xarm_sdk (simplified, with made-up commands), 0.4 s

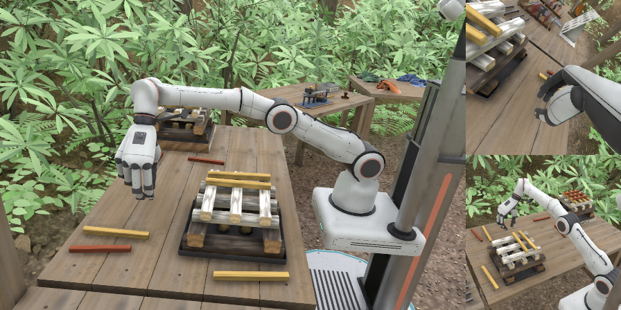R 759 219 71, -2 -8 -100, 1 100 -8, 27, tips 21 42 176, 34 91 178, 9 91 178, -14 57 94, -30 55 85. Base. Camera 493 1058 600, 2 -91 -42, -100 -5 6
arm.set_servo_cartesian([758.9, 218.5, 71.3, -175.7, -0.9, 179.2])
arm.set_gripper_position(169)
arm.move_thumb(21.0, 42.4, 176.4)
arm.move_index(33.7, 90.9, 177.7)
arm.move_middle(9.0, 90.6, 177.7)
arm.move_ring(-14.1, 57.4, 93.9)
arm.move_little(-30.1, 55.3, 84.6)
base.move(0.0, 0.0, 0.0)

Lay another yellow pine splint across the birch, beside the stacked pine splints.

arm.set_servo_cartesian([761.1, 218.6, 64.2, -175.7, -0.4, 179.2])
arm.set_gripper_position(168)
arm.move_thumb(21.2, 42.1, 176.4)
arm.move_index(33.6, 91.0, 177.7)
arm.move_middle(9.0, 90.3, 177.6)
arm.move_ring(-14.2, 57.5, 93.4)
arm.move_little(-29.9, 55.8, 84.3)
